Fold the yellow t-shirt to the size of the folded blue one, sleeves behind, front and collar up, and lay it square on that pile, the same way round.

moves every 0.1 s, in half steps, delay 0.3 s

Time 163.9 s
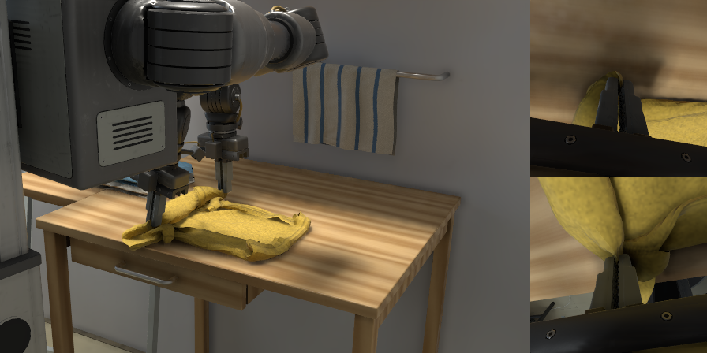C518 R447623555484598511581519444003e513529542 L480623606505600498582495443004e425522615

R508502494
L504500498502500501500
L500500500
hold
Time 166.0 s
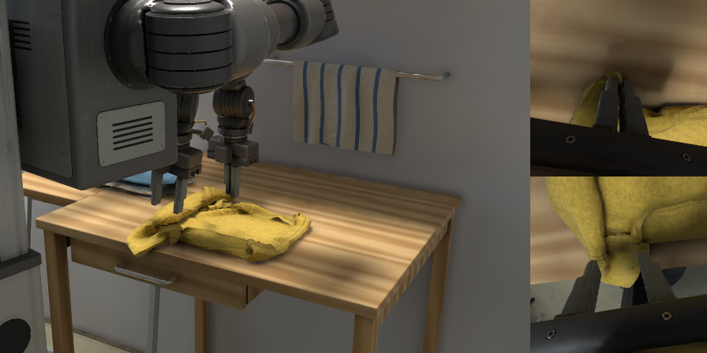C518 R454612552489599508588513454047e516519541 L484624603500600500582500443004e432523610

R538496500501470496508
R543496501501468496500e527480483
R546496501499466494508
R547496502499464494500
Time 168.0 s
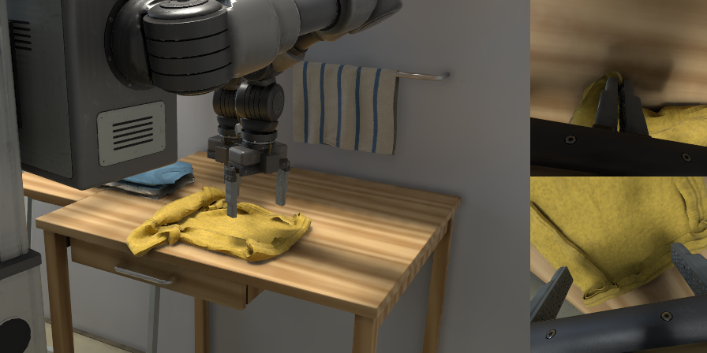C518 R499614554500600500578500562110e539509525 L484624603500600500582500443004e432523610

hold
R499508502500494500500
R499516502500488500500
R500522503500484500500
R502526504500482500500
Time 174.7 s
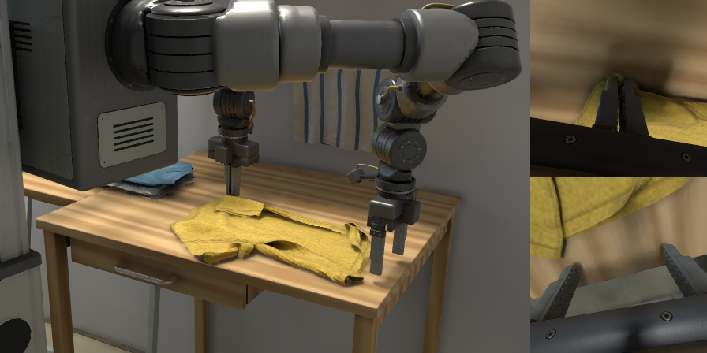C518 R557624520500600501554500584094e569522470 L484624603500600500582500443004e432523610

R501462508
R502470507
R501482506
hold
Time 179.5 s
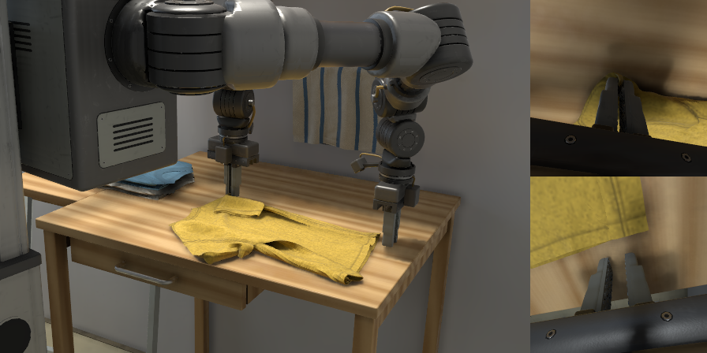C518 R564627547500600500548500588016e561525496 L484624603500600500582500443004e432523610

R492470504
R489464504500500500504
R489462504
R487464503500500500503
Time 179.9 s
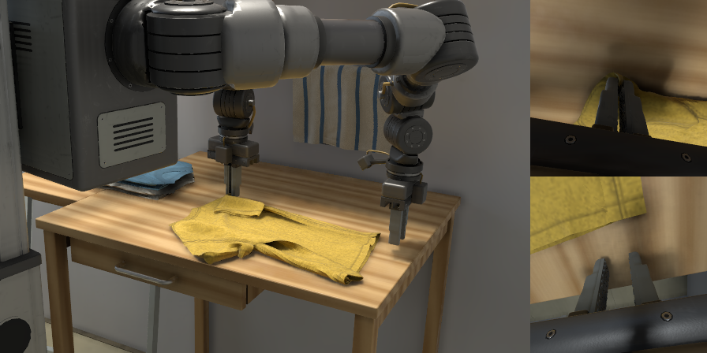C518 R566624546500600500548500588024e562523494 L484624603500600500582500443004e432523610

R490468502e498472499
R492474501 Le503496500
R496484502
hold
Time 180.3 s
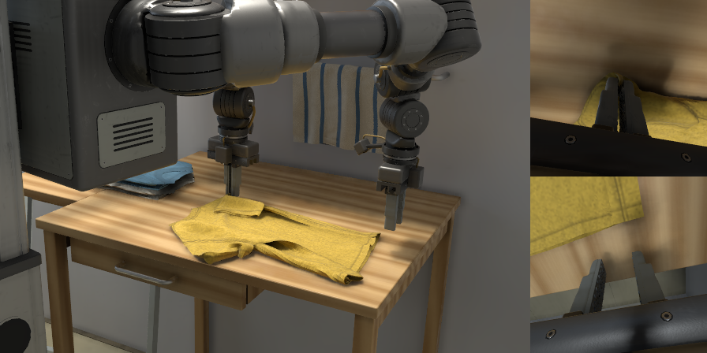C518 R564617547500600500548500588031e562518493 L484624603500600500582500443004e432523610

R498502499
hold
hold
hold
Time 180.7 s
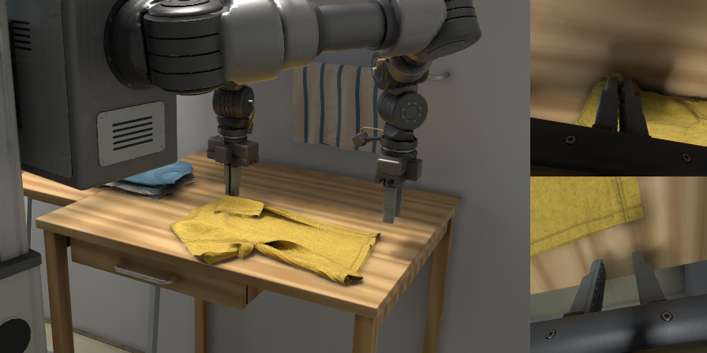C518 R563614547500600500548500588031e562515493 L484624603500600500582500443004e432523610

hold
L500500500500500500504
hold
L500498500500500500510
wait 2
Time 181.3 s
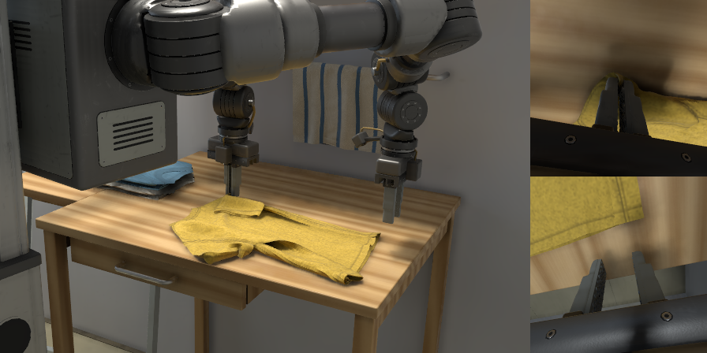C518 R563614547500600500548500588031e562515493 L484624603500600500582500443006e432523610

hold
L500500500500500500507
hold
L498498499
hold
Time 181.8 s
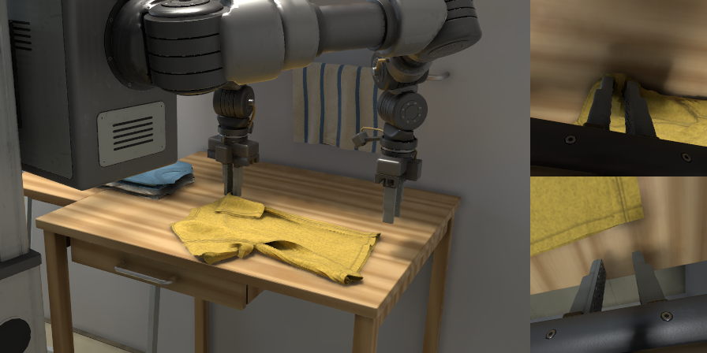C518 R563614547500600500548500588031e562515493 L484624603500600500582500443014e432523610

L500490500500496500506
L500474497500490500500
L498460496500484500505
L498454496500480500500
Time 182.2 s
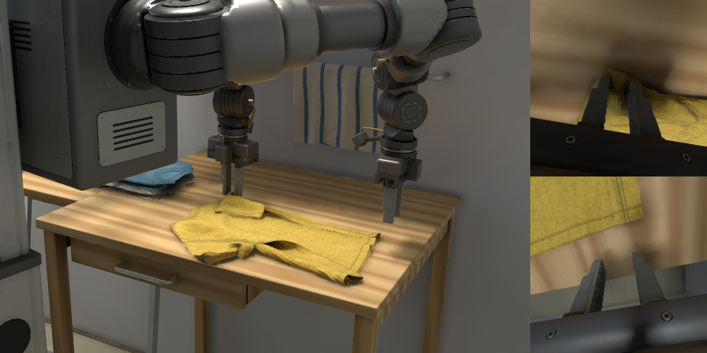C518 R563614547500600500548500588031e562515493 L484624603500600500582500443021e432523610

L498462493500478500500
L499480492500472500500
L499492489500468500500
L499496489500466500500
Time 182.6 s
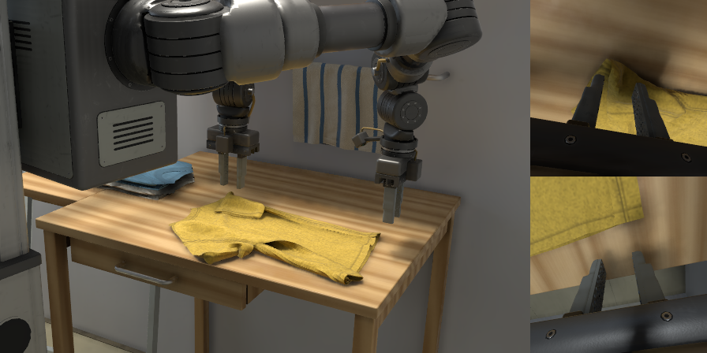C518 R563614547500600500548500588031e562515493 L484616603500600500588500452032e430519611

L499496489500466500500
L497498487500466500500
L497500487500466500500
L499500489500466500500e503502497
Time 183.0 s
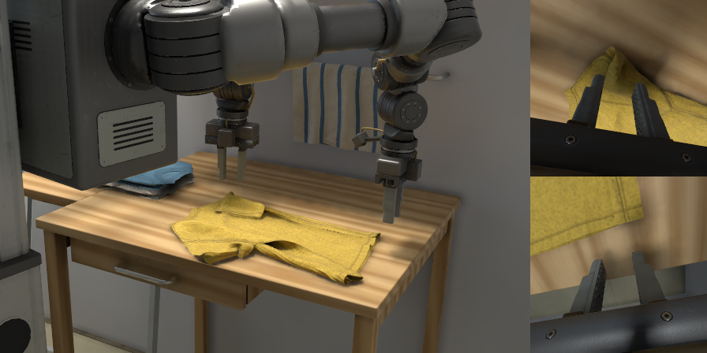C518 R563614547500600500548500588031e562515493 L484613600500600500596500472032e430518612

L499498489500468500500
L499498489500468500500
L497498487498466499500
L497500487498466499500e501494498
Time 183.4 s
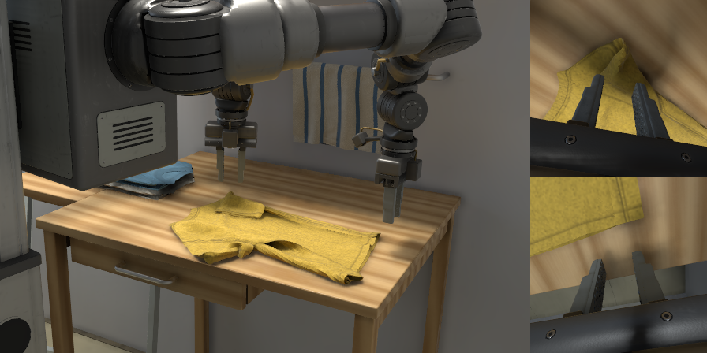C518 R563614547500600500548500588031e562515493 L483613598500600501600500497032e429519612

L498502490499466502500e507490495
L500502490500466500500e505494497
R498502499 L500504487500466500500e503508497
R496500505 L500502487500466500500
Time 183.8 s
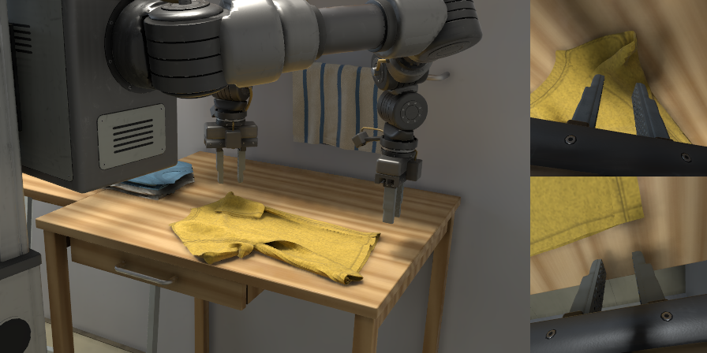C518 R563614547500600500548500588031e562515493 L483613595500600500598500522032e429520612

R492504506 L497504487500468500500
R490502512 L499502489500468500500e505494497
R488508511 L496506489500466500500e507490495
R487508513 L499506489500466500500
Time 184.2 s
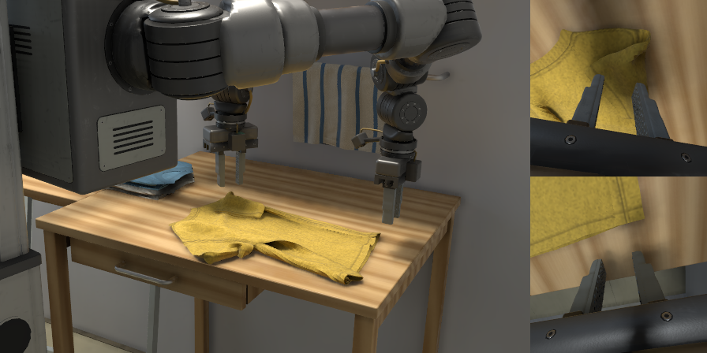C518 R563615547500600500548500588031e562516493 L483614593500600500589500546032e430520611

R486510511500498500500 L497508487500466500500
R486508514 L499508489500466500500
R486506514 L499506489500468500500
R486508514 L499508489500468500500e504508498
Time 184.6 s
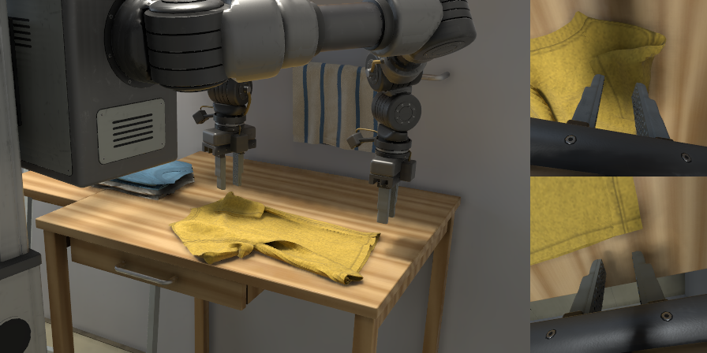C518 R561616550500600500548500588031e561516496 L482615591500600500575500566032e431520611

R487508513 L497508487500466500500e507498498
R488506511 L499508489500466500500e507496495
R488504511500498500500 L499506489500466500500e505502497
R488506508 L497510487500466500500e504512498
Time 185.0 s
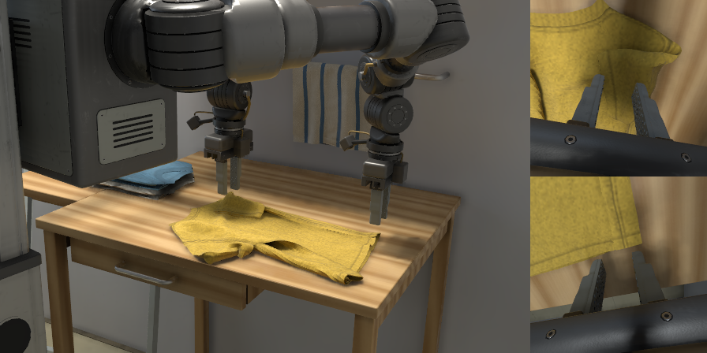C518 R558617553500600500547500588031e559517499 L482616588500600500557500582032e432523610

R492504506 L499508489500474500500
L499504494500486500500
hold
hold
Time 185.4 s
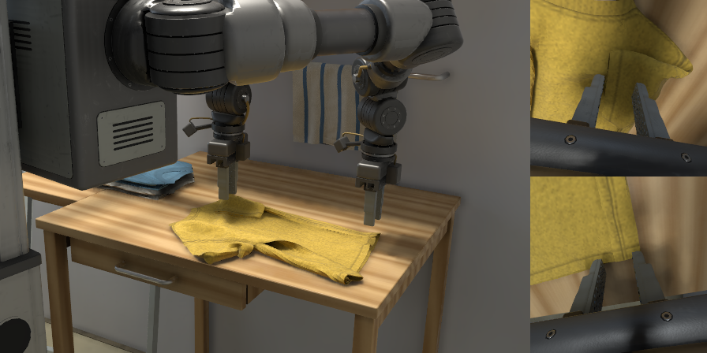C518 R555619555500600500546500589031e558518502 L482618586500600500535500594032e433523610

R500504500 L500506500
R500510500 L500512500
R500516500 L498516499
R500518500 L497518497
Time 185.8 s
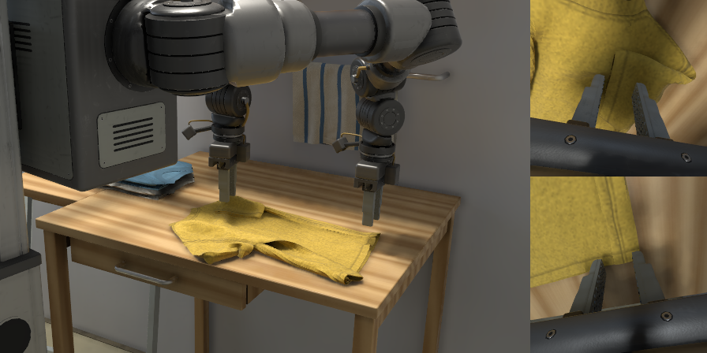C518 R555619555500600500546500589031e558519502 L482619585500600500528500596032e433524609

R500520500 L497520497
R500522500 L498520499
R500520500 L498520499
R500518500 L498520499
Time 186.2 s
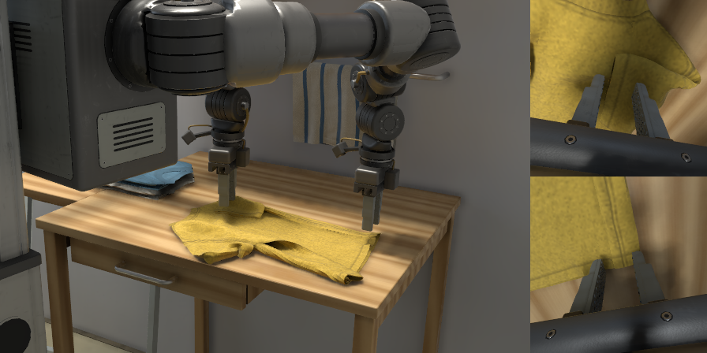C518 R555622555500600500546500589031e558521503 L482622585500600500529500596032e433526609

R500516500 L498516499
R498514499500500500496 L498512499500500500495
R499508502 L499508502
R502502504500500500490 L499502504500500500493
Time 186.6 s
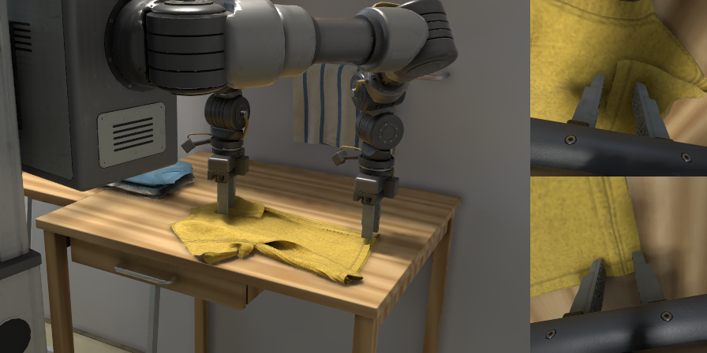C518 R555626555500600500546500589031e557524503 L481626585500600500529500596032e433530609

R502500504 L501502506
R502500504500500500494 L501502506500500500495
R503500505 L501502506
R503500505500500500495 L501502506500500500494
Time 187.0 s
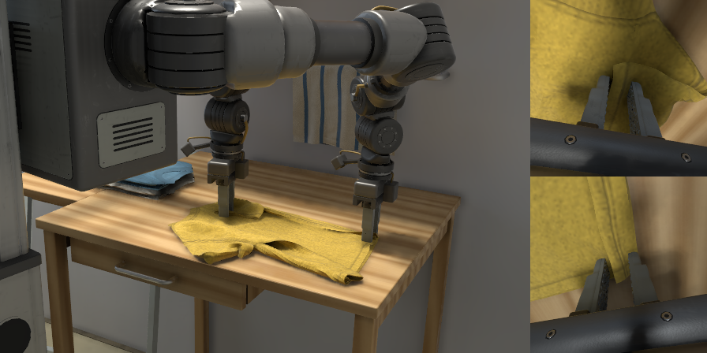C518 R555628556500600500546500589021e557525504 L481628585500600501529499596022e433531609

R502502504 L502502507
R502502504500500500497 L502502504499500502497
R502500504 L502502504
R503500505500500500495 L501502506
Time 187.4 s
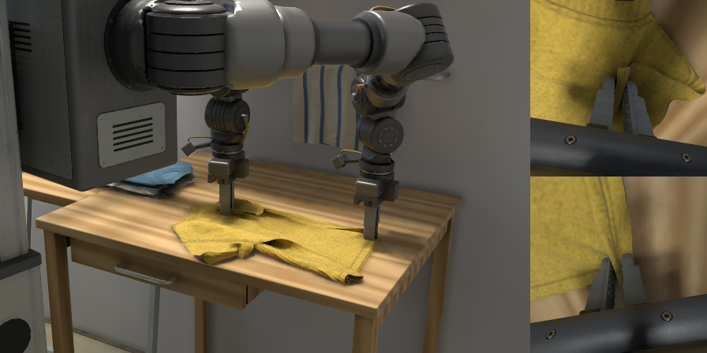C518 R556628557500600500546500589010e556525505 L482628586500600501529499596011e433531609

L502502507
R502502504 L502502507
hold
hold
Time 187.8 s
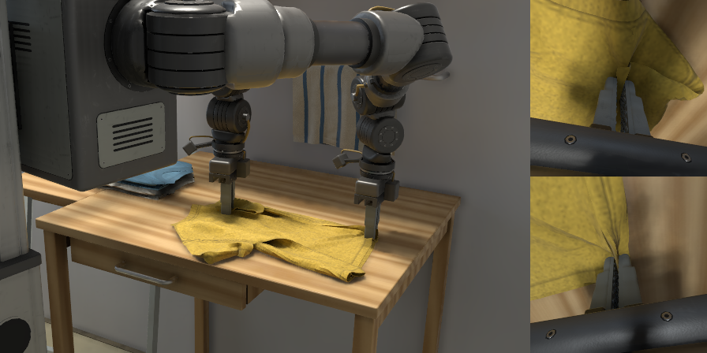C518 R556628557500600500546500589003e556525506 L482628587499600500529500596007e433531609

hold
R498496499501500498500 L498498499501500498500
R498492496503500497500 L495492496503500497500
R496488492504500498500 L495488493504500498495
R495484491504500498500 L495484491506500499500
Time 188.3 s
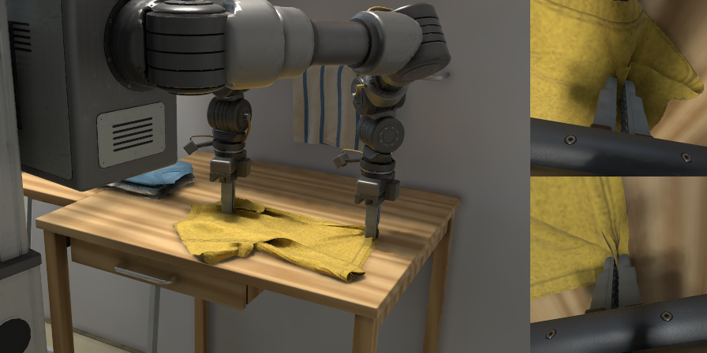C518 R556628558500600500546500589003e556525506 L482628587500600500529500596007e433531609

R495482491505500497500 L494482488506500499500
R495482491505500497500 L494482488506500499500
R495482491506500499500 L494482488504500498500
R495482491506500499500 L494484488504500498500
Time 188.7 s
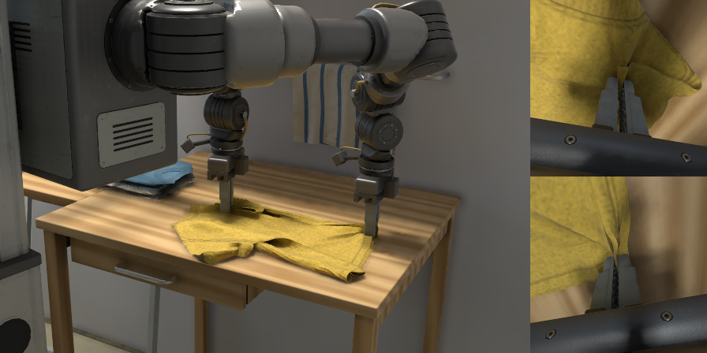C518 R555626556501600502546497589003e557523503 L481626586501600503529497596004e433529609

R495486491504500498500 L495486491504500498500
R495490493503500497500 L496488492504500498500
R498494496 L498494496503500500500
L498498499
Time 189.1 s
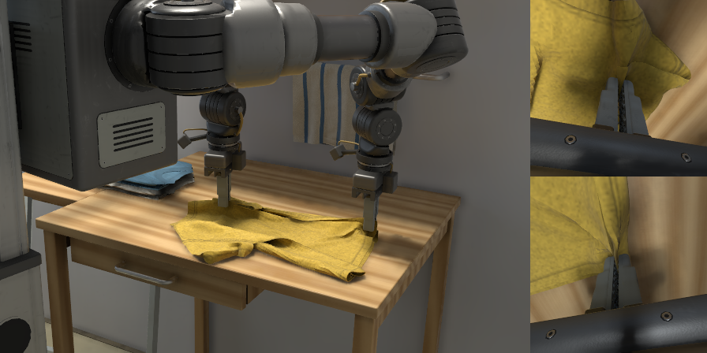C518 R555622554503600506546493588003e560521498 L480622584502600506529493596004e433527609

hold
hold
hold
R502504504 L502504504497500500500
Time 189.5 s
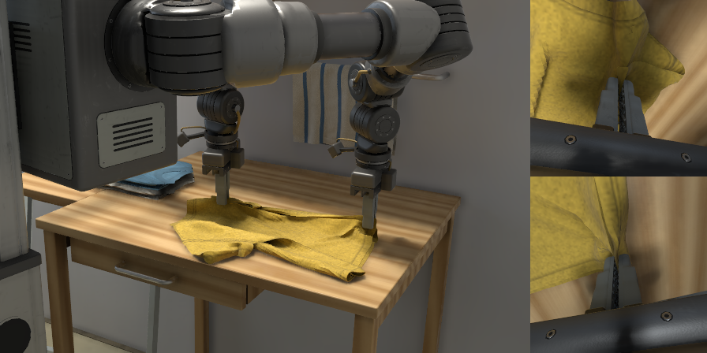C518 R554621554504600507546492588003e561520497 L480620583502600508529491595004e434526608

R504510508499500502500 L505510509496500502500
R506514512495500503500 L507516513494500501500
R506516512495500503500 L507516516494500501500e499504502
R507518513493500502500 L509516518493500502500
R507518513493500502500 L509516518493500502500
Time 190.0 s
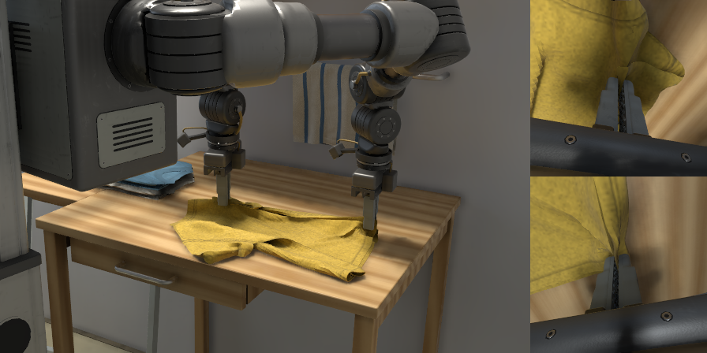C518 R555622555503600506546493588003e560521498 L480622584502600507529493596004e433526609

R506516512 L507516513494500501500
R504512508496500502510 L504512511496500502510
R500506503497500503506 L502506504497500500505
R500500497499500502512 L500502497500500500512
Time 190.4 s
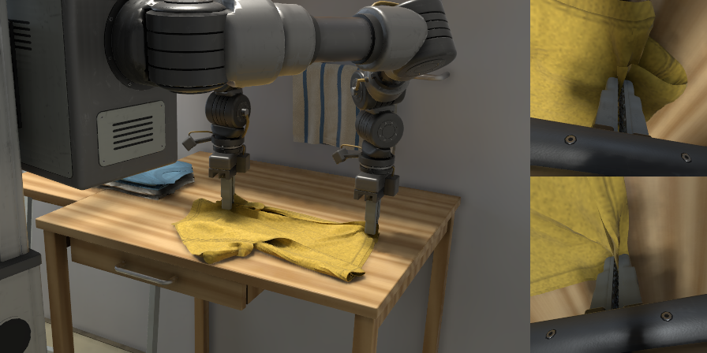C518 R556626557501600501546498589003e557523504 L482625587501600502529498596004e433528609

R497500495 L498500493500500500500
R497498495501500498510 L499500492500500500515
R497500495 L498500493
R497498495500500500508 L498500493500500500508
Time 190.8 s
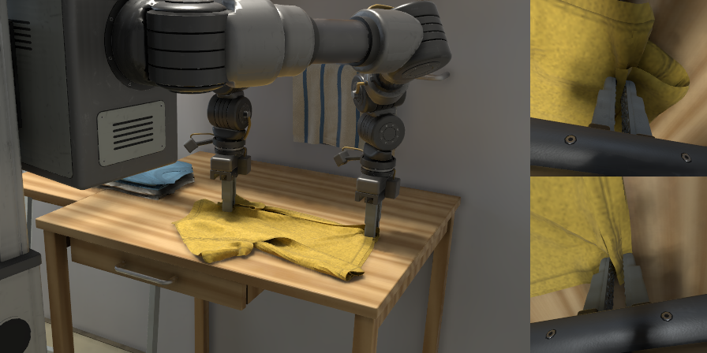C518 R556627558500600500546501589008e556525506 L482627588500600500529500596009e433529609

R498500493
R498500493500500500507 L497500495500500500508
R497500495 L498500493
R497498495 L498498493
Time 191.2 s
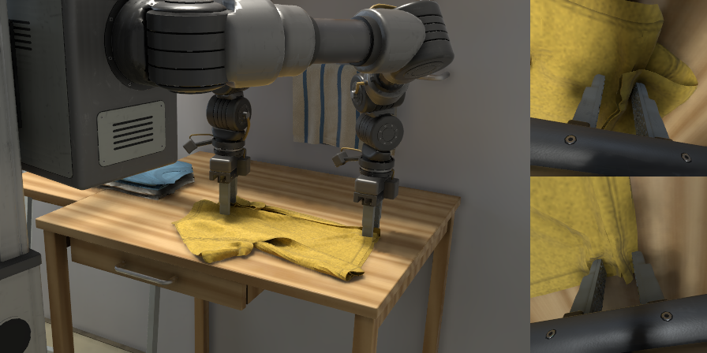C518 R556627557500600500546500589030e556524505 L482627587500600500529500596032e433530609

hold
R498500499
hold
hold
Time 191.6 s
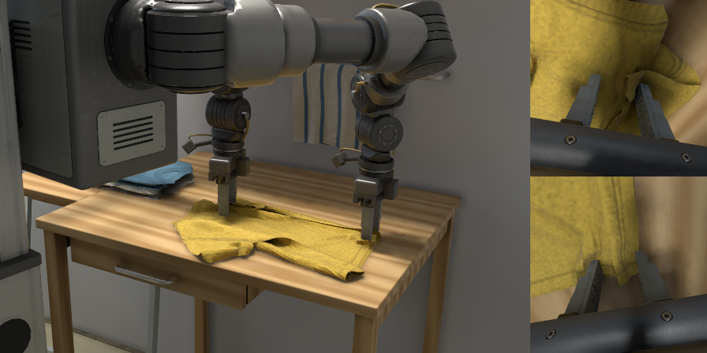C518 R555627555500600500546500589037e557524504 L482627585500600500529500596040e433530609

hold
R501494498 L500496500
R501490498 L498492499
R501486498 L497490500
R501488498500500500495 L499490502500500500494
R503492500 L500494503
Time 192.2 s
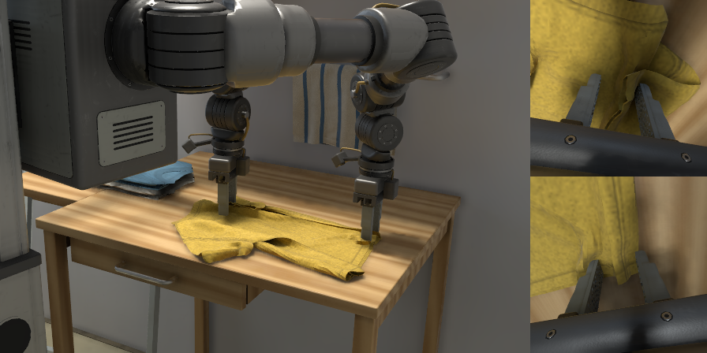C518 R555626555500600500546500589037e557524504 L482626585500600500529500596040e433529609

R503498503500500500490 L502498504500500500489
R505500504 L501500506
R505500504 L502500507500500500497
R503504503 L501500506
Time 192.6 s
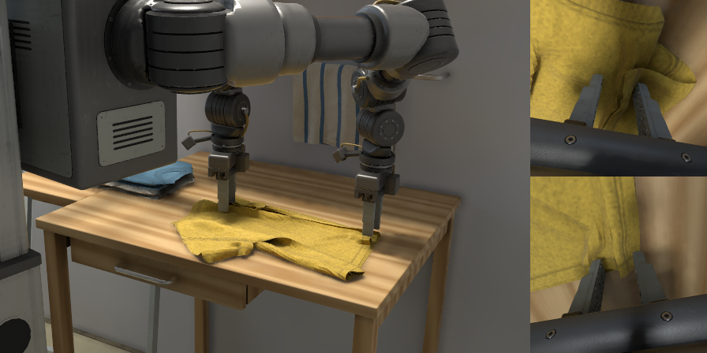C518 R556624555500600500546500589027e557522503 L482624586500600500529500596029e433528609

R502508501 L500500503
R500512500
R499512502500500500495 L500502503500500500493
R500508503
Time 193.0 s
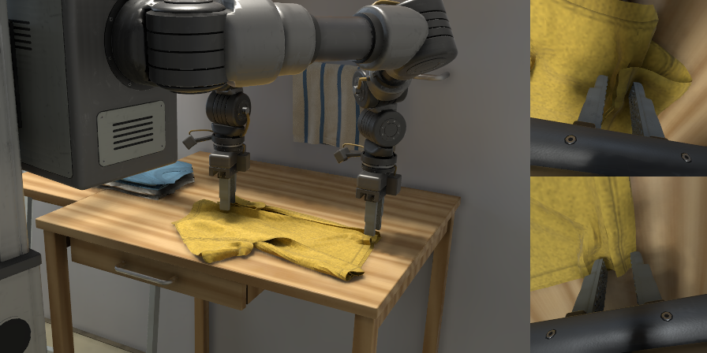C518 R556625556500600500546500589027e557523503 L482624587500600500529500596026e433528609

R502502504500500500492 L500500503500500500494
R502498504 L502498504500500500495
R502498504500500500493 L502498504500500500497
R502500504 L500500503
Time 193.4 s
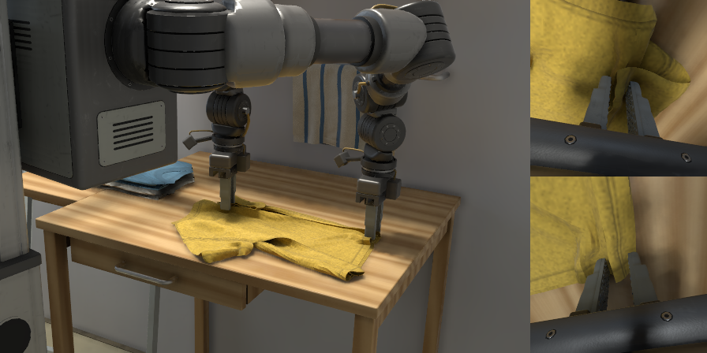C518 R557627556500600500546500589017e557524504 L482625587500600500529500596013e432528609

R502500504500500500497 L500500503500500500493
R502500504 L502500504
R502498504500500500495 L502500504
R502500504 L500500503
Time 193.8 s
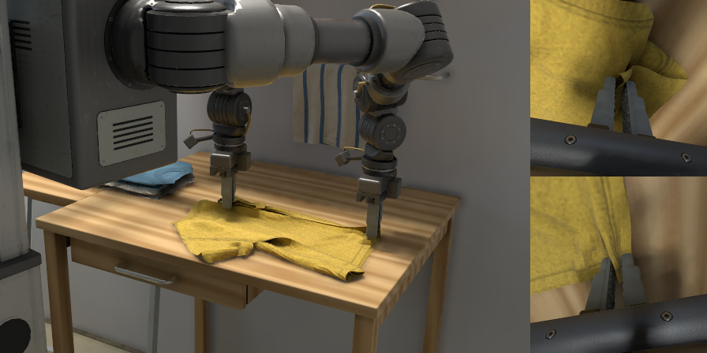C518 R557627557500600500546500589005e556524505 L482625588500600500529500596005e432528609

R502500504 L500500503
L500500503
hold
hold
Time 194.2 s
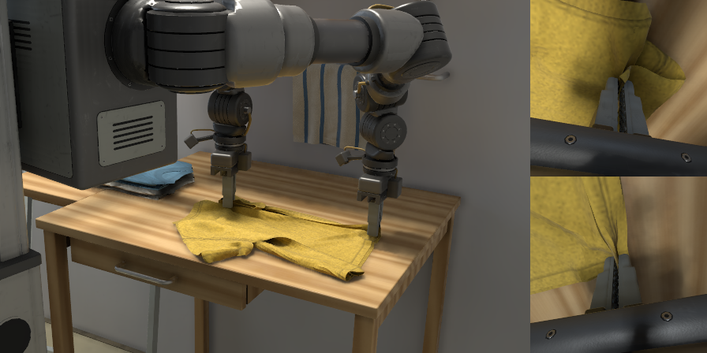C518 R557627558500600500546500589003e556525506 L483625589500600500529500596005e432528609

hold
R500494497501500498500 L498496496501500498500
R498488493504500498500 L496490492504500498500
R495484491505500497500 L493486489507500498500
R493482487505500497500 L493484487507500498500
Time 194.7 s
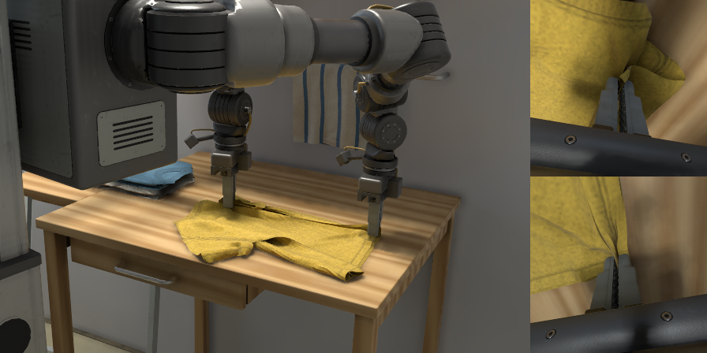C518 R557627558500600500546500589003e555525506 L483625589500600500529500596005e432528609

R491482485507500498500 L491484485507500498500
R493482487507500498500 L493484487507500498500
R495484491505500497500 L494486488506500499500
R495486491504500498500 L496488489
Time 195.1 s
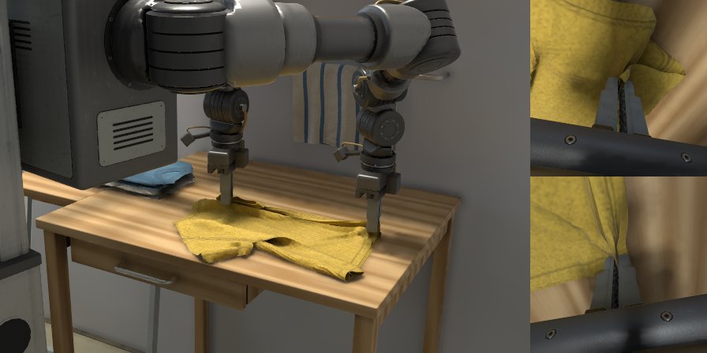C518 R556623556502600504546496589003e558522502 L481622587502600504528495596005e432527610

R497492495 L497494495503500500500
L498498499
L500500500500500500500
R500500500501500498500
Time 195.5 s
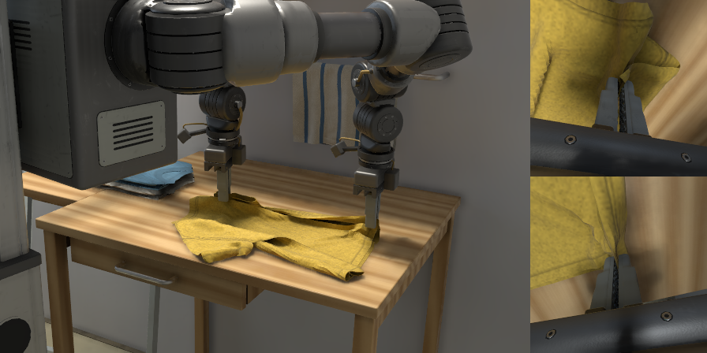C518 R555620554504600507546492588003e561520497 L480619584502600508529492595005e433524609

hold
L498500499
hold
hold
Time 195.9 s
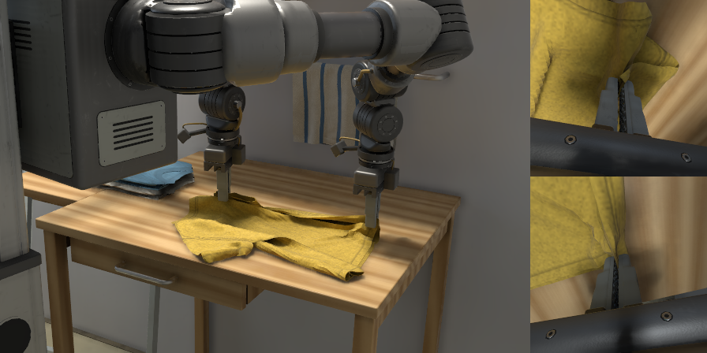C518 R555620554504600508546491588003e561520497 L480619584503600508529491595005e433524609

R497500497504500498500 L498500496503500500500
R495498493507500495500 L495500491507502498500
R494498488509500495500 L493498487508502496500e512488492
R494498488512500494500 L491498482511502496500e516480487
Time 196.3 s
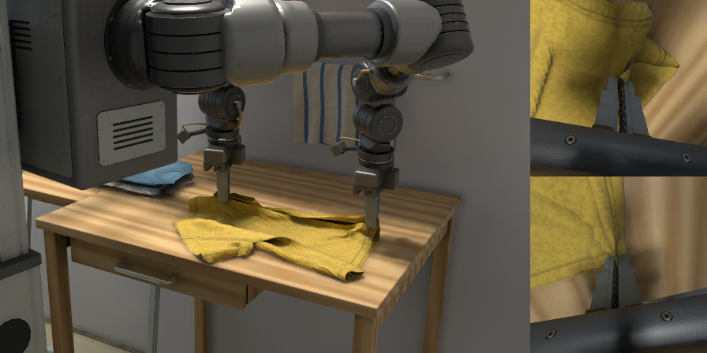C518 R555620554504600508546491588003e561520496 L480619584503600508528491595005e433524609

R493498487512500494500 L491498482513502497500e522482482
R491498485513500493500 L490498481513502497500e525480476
R491496485513500493500 L490498481511502496500e526480475
R491498485513500493500 L490500484511504496500e520482478
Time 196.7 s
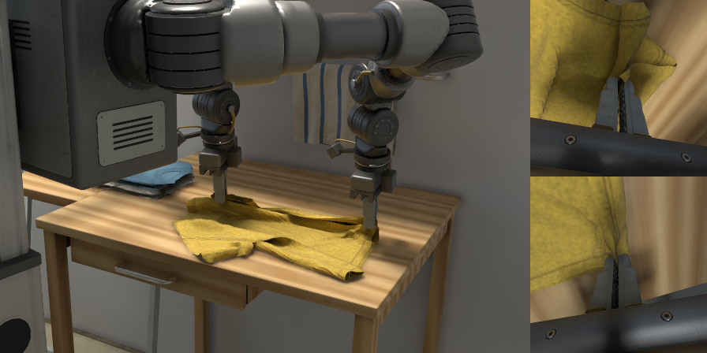C518 R554620552508598515546483587003e563520492 L479619581505599515530484594005e435522607

R495494491512500494500 L493496487510502498500e520480478
R495498491508500496500 L493498489508502499500e520486478
L498498493e514490486
R497502497
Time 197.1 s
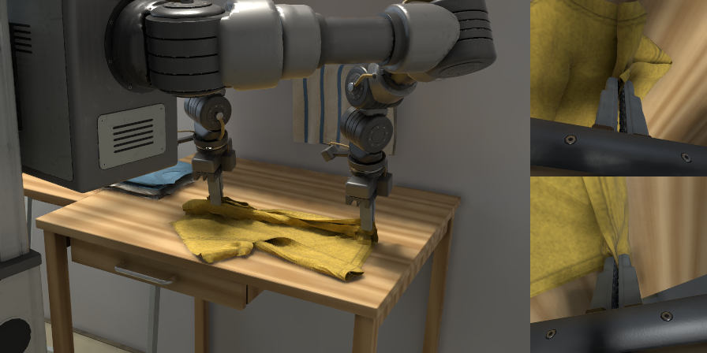C518 R552620549513596525545472585003e566520485 L477619578508597523531475592005e440518602

hold
R500502500501500498500
R500500500
L498498499
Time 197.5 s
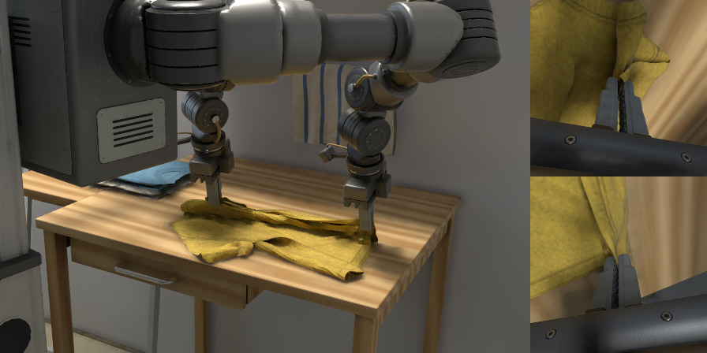C518 R552619548514595527544470584003e566520482 L476619577508596526531473591005e443516599

hold
hold
hold
hold
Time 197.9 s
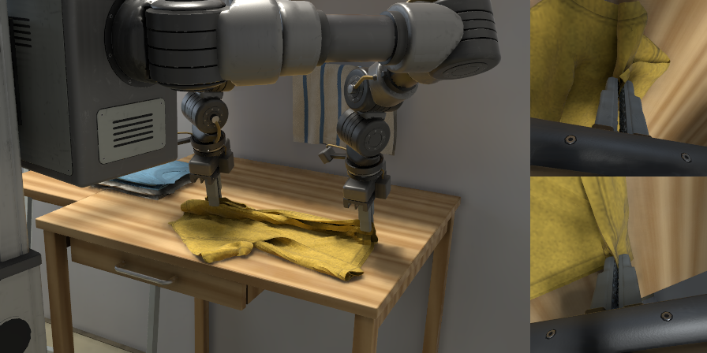C518 R552619548515595527544469584003e566520482 L476619576508596526531473591005e443516599

L503502505497498500500
L508504512494498501500
L509504518490498502500
L510506519489498504500
L512508520489498504500
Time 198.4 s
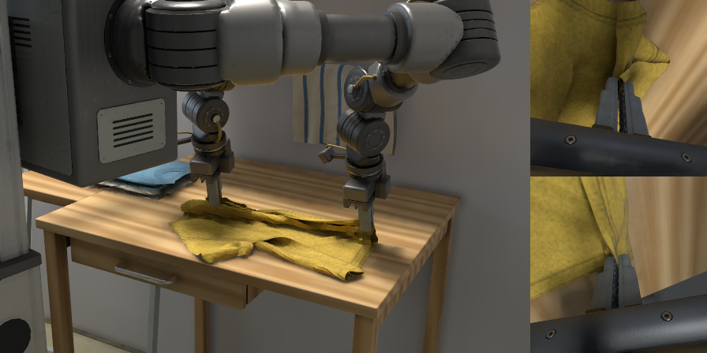C518 R552619548515595527544469584003e566520482 L477619577508597525531474592005e443517600

L512510520487498503500
L512512523487496503500
L511514524487498503500
L509516523487498503500
